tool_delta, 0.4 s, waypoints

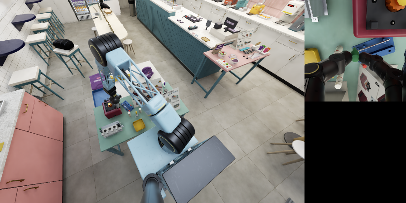R -366 949 568, 0 100 0, -35 0 94, 10, tips 0 -18 175, 30 102 174, 0 16 177, -30 106 172. Base. Camera 1165, 0 84 54, 100 0 0

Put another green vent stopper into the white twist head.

R555412498501500500490t500528486i500506496m500456473r500502499 B500500500
